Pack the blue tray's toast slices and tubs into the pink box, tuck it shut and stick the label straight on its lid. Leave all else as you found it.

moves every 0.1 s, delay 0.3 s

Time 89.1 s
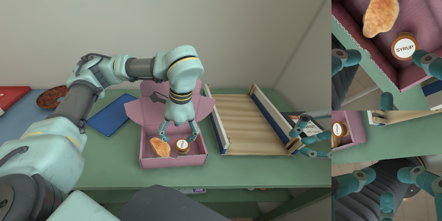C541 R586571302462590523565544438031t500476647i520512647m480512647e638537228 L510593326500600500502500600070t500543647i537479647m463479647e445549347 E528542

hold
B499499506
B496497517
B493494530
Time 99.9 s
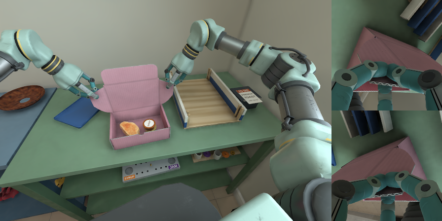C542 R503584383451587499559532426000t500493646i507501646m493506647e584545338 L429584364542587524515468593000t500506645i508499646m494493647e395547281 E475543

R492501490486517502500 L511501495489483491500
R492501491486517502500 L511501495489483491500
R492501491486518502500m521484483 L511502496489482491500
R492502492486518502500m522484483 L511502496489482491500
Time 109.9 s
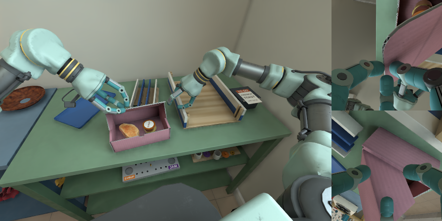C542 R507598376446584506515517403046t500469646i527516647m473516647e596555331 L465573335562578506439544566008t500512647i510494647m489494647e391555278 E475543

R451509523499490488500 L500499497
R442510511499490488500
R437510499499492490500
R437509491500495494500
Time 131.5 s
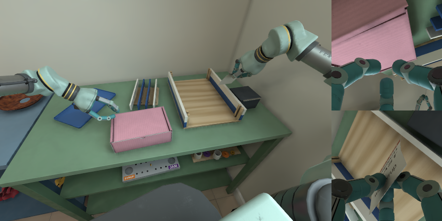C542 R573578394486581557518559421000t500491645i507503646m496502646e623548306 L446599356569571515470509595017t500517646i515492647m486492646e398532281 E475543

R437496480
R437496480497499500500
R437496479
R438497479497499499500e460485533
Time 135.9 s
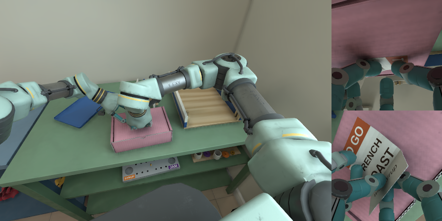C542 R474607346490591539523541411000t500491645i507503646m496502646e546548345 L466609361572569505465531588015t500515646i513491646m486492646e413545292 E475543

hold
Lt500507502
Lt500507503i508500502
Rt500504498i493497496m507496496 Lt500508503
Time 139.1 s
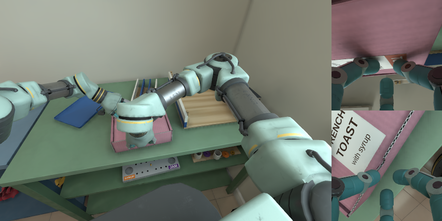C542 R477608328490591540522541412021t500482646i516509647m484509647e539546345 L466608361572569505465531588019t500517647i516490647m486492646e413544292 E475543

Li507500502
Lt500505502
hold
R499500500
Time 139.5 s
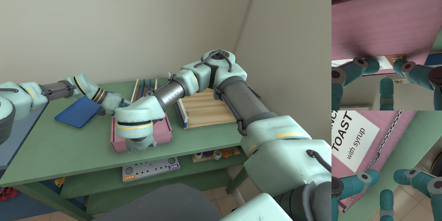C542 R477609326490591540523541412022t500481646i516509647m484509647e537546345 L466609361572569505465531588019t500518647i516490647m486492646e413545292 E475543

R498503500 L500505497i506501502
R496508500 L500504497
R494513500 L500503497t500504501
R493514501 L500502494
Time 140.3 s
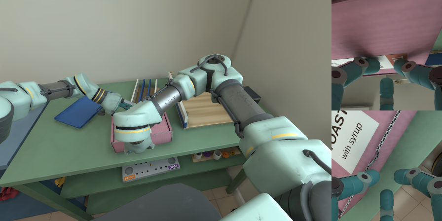C542 R474614327490591539523541411022t500481646i516509647m484509647e535549344 L466609360572569505465531588020t500520647i516492647m486492646e412544291 E475543

L507503471i504499502
L507503474i504498502
L506503478t500499500
R501498498 L504501484t500499500
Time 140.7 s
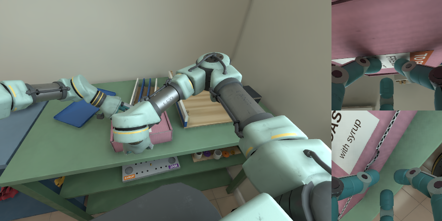C542 R474614327490591539523541411021t500482646i516509647m484509647e535547344 L468608352572569505464530588020t500520648i516493647m486492646e405538287 E475543

R502497496t500499501 L502497491i504498501
R504491494e499490499 L498491495i504498501
R506483493 L493483496t500499499
R512472494t500493500i506504500m494504500 L484476494t500507499i505496499m493496500
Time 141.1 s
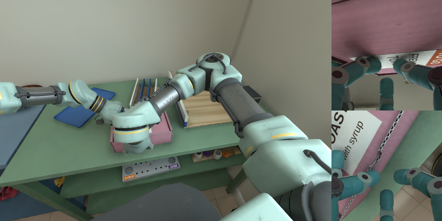C542 R474614326490591539523541411022t500481646i516509647m484509647e535547344 L469608346572569505465531588019t500518648i516492647m486492646e402536285 E475543

R519464497 L474473490t500510499i506495499m490494500
R528461503m495503500 L463470488m491495500
R537464509 L456468487
R545470513 L453469487
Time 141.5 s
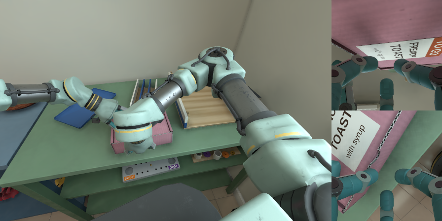C542 R478607324490591539523541411031t500476647i520512647m480512647e538541344 L464603345572569504465531588030t500523647i521489647m481489646e399532281 E475543

R550475516 L454470487e478493478
R551479517 L461475489
R549481517 L470480491
R541484514 L481487494
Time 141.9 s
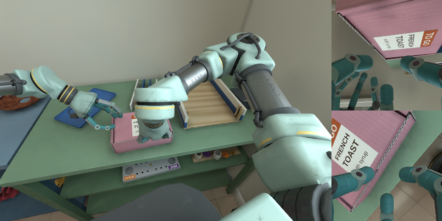C542 R493595329490591539523541412036t500474647i522513647m478513647e558533343 L448592340572569505465531588040t500528646i524486647m476486646e390526273 E475543

R531488510 L491493496
R518493506
R508496503
hold
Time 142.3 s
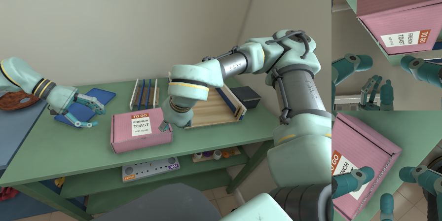C542 R508589335489591539522541411036t500474647i522513647m478513647e579532338 L439586338572569504465531588040t500528646i525486647m476486646e386524268 E475543

hold
hold
R500498498 L500499498
hold
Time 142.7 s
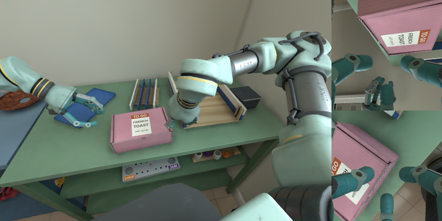C542 R510589336490591539523541411036t500474647i522513647m478513647e582532337 L439586338572569504465531588040t500528646i525486647m476486646e386524268 E475543

hold
hold
hold
hold
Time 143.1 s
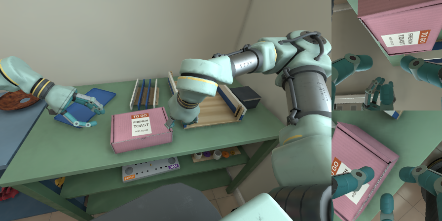C542 R510589336490591539523541411036t500474647i522513647m478513647e582532337 L439586338572569504465531588040t500528646i525486647m476486646e386524268 E475543

hold
hold
hold
hold
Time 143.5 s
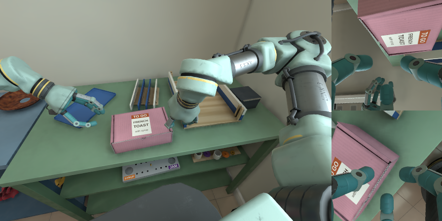C542 R510589336490591539523541411036t500474647i522513647m478513647e582532337 L439586338572569504465531588040t500528646i525486647m476486646e386524268 E475543

hold
hold
hold
hold
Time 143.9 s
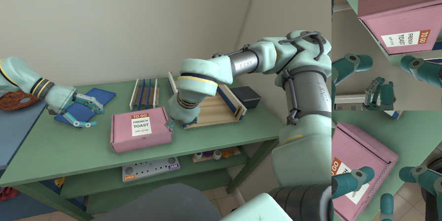C542 R510589336490591539523541411036t500474647i522513647m478513647e582532337 L439586338572569504465531588040t500528646i525486647m476486646e386524268 E475543

hold
hold
hold
hold
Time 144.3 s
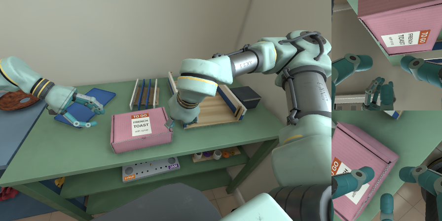C542 R510589336490591539523541411036t500474647i522513647m478513647e582532337 L439586338572569504465531588040t500528646i525486647m476486646e386524268 E475543

done
